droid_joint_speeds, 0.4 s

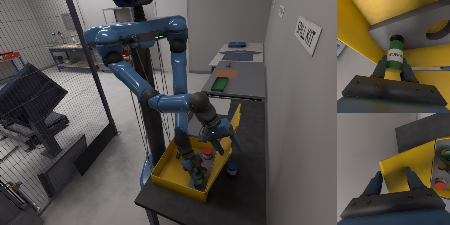R joints -17 61 51 13 -81 -112, 789 50 1214, 42 35 -84, -64 -55 -55, 64. L joints -28 33 55 -24 -61 46, 686 -19 949, 56 11 -82, -19 98 0, 38. Torso joints 801. Base. Camera 1133 -317 1702, -79 31 -54, 42 90 -10

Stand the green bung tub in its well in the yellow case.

[0.00, 0.00, 0.00, 0.00, 0.00, 0.00, 0.32, -0.01, -0.01, -0.02, -0.01, 0.02, 0.02, 0.75, 0.000, 0.000, 0.000, 0.000]
